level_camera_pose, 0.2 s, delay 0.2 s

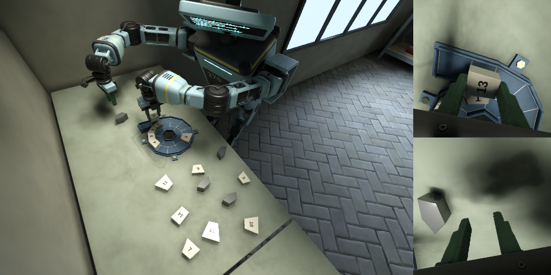R -433 693 768, 0 100 0, -72 0 69, 33. L -210 703 690, -1 100 1, 84 0 54, 42. Base. Camera 768, 6 78 63, 100 -8 0
R392673442500600500428500569033 L447676422499600501584500554042 B500500500

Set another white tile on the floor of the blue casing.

L448679422499600501584500554032
